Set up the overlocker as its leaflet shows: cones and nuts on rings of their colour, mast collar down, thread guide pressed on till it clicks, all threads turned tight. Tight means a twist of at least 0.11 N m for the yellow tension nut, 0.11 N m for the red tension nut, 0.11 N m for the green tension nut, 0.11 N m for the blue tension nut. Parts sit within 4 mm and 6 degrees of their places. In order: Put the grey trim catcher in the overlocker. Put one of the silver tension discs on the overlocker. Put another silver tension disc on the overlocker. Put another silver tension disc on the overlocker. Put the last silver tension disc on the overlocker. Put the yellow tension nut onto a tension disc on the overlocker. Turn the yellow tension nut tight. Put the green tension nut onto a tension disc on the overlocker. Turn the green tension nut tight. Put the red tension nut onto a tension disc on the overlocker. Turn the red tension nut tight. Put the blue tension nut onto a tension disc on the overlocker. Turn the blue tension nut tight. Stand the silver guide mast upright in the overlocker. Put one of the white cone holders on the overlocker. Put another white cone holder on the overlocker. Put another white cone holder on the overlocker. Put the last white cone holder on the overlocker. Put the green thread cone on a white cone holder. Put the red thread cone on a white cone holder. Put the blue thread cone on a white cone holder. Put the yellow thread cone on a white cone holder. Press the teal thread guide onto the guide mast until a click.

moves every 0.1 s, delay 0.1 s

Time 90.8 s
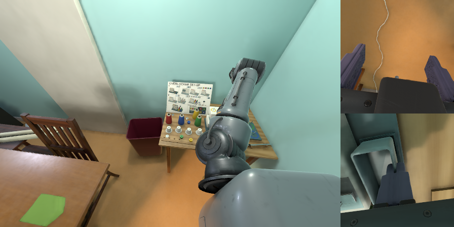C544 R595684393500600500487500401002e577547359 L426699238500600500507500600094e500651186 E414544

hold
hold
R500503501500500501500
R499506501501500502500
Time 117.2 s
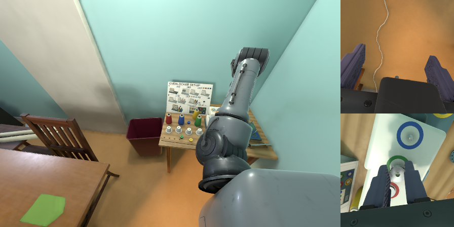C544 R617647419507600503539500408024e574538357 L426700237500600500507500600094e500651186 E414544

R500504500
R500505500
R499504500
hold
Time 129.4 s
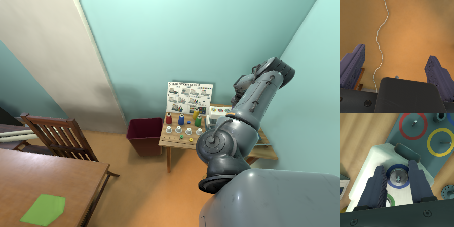C544 R632653418521597513554500416034e591545348 L426699238500600500507500600094e500651186 E414544

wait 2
R500488500
R497476498500499500504
R485473492498496496500
R470477485496493493500
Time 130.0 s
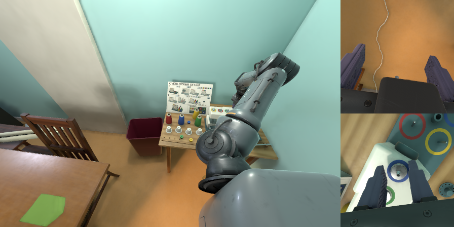C544 R629645417523597513556498417039e589537346 L426699238500600500507500600094e500651186 E414544

R460482481496491491500e482466493
R456487479495490491500e480470495
R456491478494490491500e477475498
R456493478493489492500e476480501
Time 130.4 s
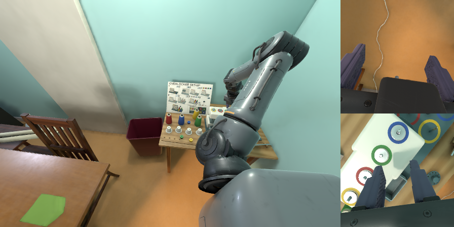C544 R610638408534593510566484427038e580524343 L426700237500600500507500600094e500651186 E414544

R455498478493489493500
R454505478493489494500
R455512478492488497500
R456518479492488499500
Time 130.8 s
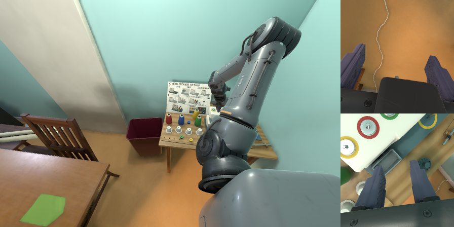C544 R590640398541591507576470442038e571519345 L426699237500600500507500600094e500651186 E414544

R458524481492488501500
R459529482492488504500
R462532483493488507500
R463535483494487509500
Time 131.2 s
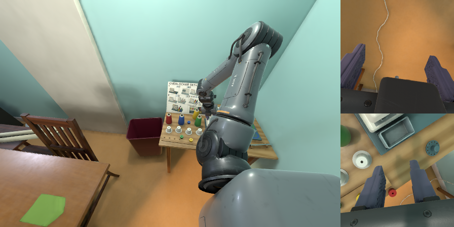C544 R572652390535594504587469461038e567524352 L426699238500600500507500600094e500651186 E414544

R463536484494487510500
R463537484495488512500e505522513
R464537485496489513500e506524512
R465537485497489513500e503524513
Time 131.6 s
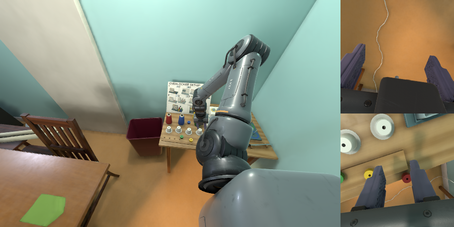C544 R556669383518598501597483481038e568533358 L426700238500600500507500600094e500651186 E414544

R466536486498489513500e500525513
R470534488498491511500
R480528492499494508500
R490520496500497505500
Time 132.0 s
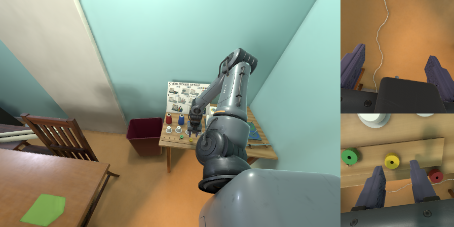C544 R543683378502600500600498494038e567544363 L426700237500600500507500600094e500651186 E414544

R497511498
hold
hold
hold
R500507500500499500500
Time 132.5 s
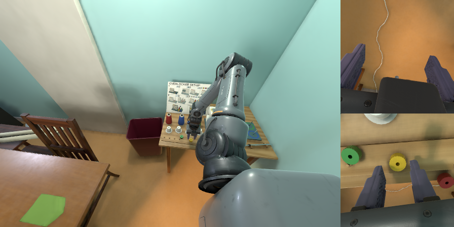C544 R542686377500600500600500495038e566546364 L426700238500600500507500600094e500651186 E414544

R501515500
R501518500
R500517500
R500514500
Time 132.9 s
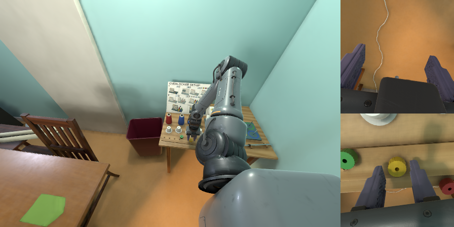C544 R543692377500600500600500496038e563551368 L426700237500600500507500600094e500651186 E414544

R500510500
R500505500
hold
hold
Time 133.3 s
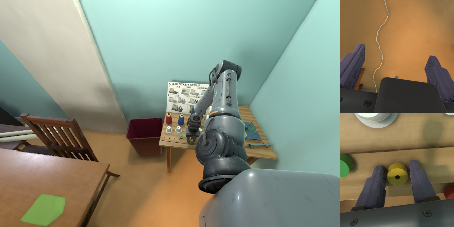C544 R543696377500600500600500496038e561554369 L426700238500600500507500600094e500651186 E414544

R500500500500500500461
hold
hold
hold
hold
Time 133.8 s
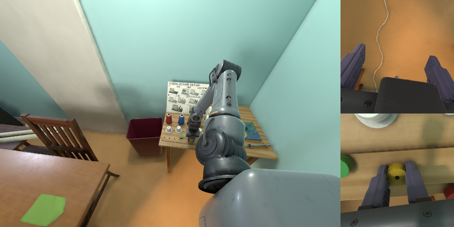C544 R543696377500600500600500496026e561554369 L426700238500600500507500600094e500651186 E414544

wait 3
R501487501
R503473502500498500500
R511464510500493500500e518471484
R519461519500488500500
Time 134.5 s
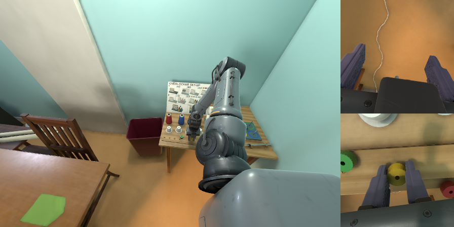C544 R544688378500600500600500499026e566545364 L426700238500600500507500600094e500651186 E414544

R524460524500485500500
R526460525500483500500
R527462526499482500500
R527463526499481500500
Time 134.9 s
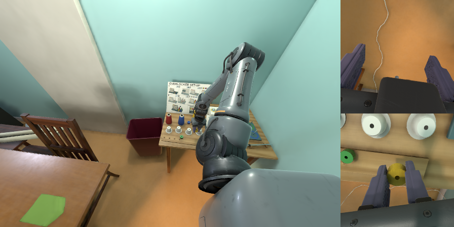C544 R554671388500600500597500523026e569532356 L426700237500600500507500600094e500651186 E414544

R527464526500481500500
R527465526500482500500
R528466527500482500500
R529467528500482500500
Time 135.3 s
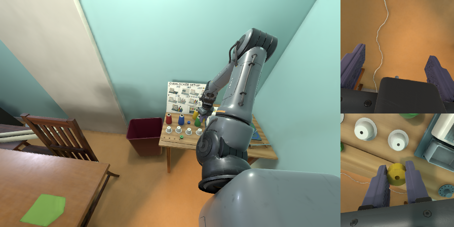C544 R566655400500600500587500550026e567523351 L426700237500600500507500600094e500651186 E414544

R532471530500482500500
R534476532500482500500
R535487533500484500500
R533499532501487500500
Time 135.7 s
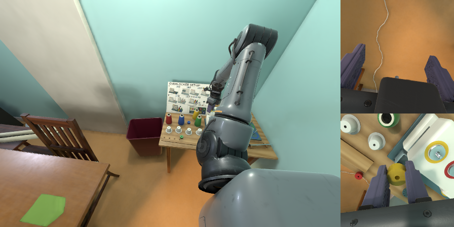C544 R581643414500600500570500571026e565525353 L426700238500600500507500600094e500651186 E414544

R522510522501491500500
R511515510500495500500
R503511504
hold
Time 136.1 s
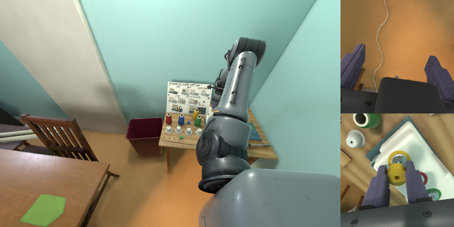C544 R589647422500600499561501579026e566532358 L426700237500600500507500600094e500651186 E414544

R500500500501500499500
hold
R500500500500500500500
hold
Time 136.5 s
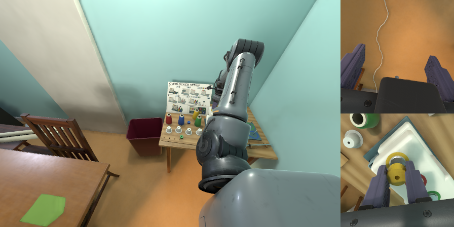C544 R589647422500600500561500579026e566532358 L426700237500600500507500600094e500651186 E414544

hold
R501501500
R501503500
R500504500
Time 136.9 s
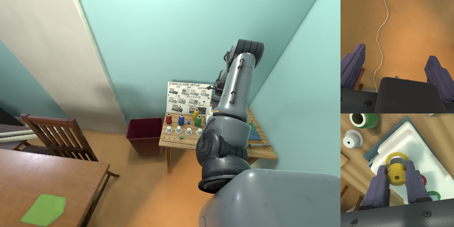C544 R589648422500600500561500579026e566533358 L426700237500600500507500600094e500651186 E414544

R500505500
hold
hold
R500500500
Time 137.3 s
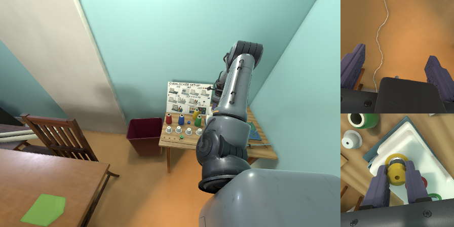C544 R589649422500600500561500579026e566533359 L426700238500600500507500600094e500651186 E414544

hold
R500501499
R500503499
R500506500
R500507500
R500505500500503500500
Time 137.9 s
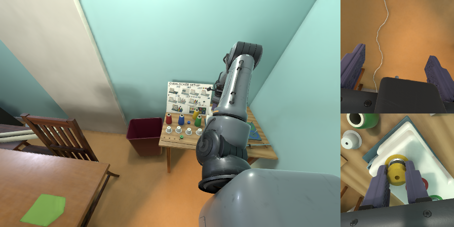C544 R589651422500600500561500579026e567535359 L426700237500600500507500600094e500651186 E414544

R500503500500521500500
R500502500500541500500e516505494
R500502500500550500500
R500502500500551500500
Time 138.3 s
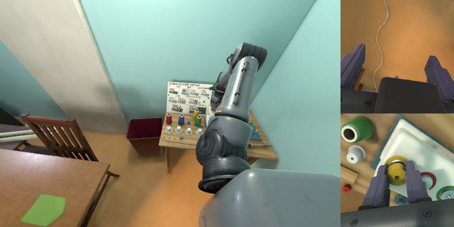C544 R589651422500600500592500540026e572536357 L426700237500600500507500600094e500652186 E414544

R500502500500551500500
R500502500500551500500
R500502500500551500500
R500502500500551500500
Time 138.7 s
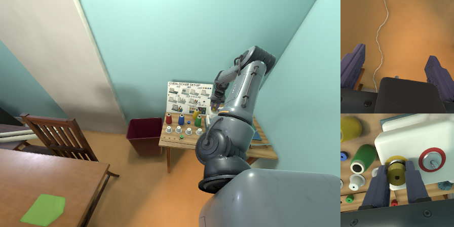C544 R589651422500600500593500464026e578539355 L426699237500600500507500600094e500651186 E414544

R500502500500551500500
R500502500500552500500
R500502500500552500500
R500502500500551500500
